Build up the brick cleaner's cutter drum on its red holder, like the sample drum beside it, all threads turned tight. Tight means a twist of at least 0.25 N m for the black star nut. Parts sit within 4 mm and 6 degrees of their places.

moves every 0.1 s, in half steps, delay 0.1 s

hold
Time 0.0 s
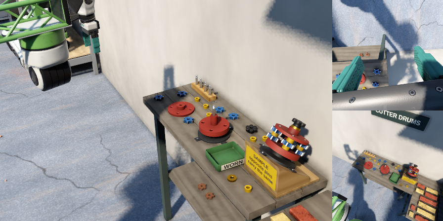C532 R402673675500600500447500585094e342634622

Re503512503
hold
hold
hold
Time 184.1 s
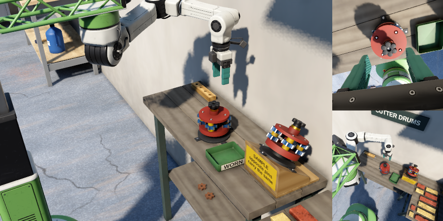C532 R540686604500600500534500406066e480623661

hold
hold
hold
hold
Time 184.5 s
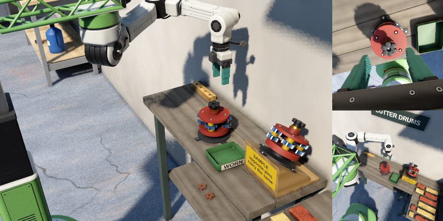C532 R540686604500600500534500406066e480623661

done
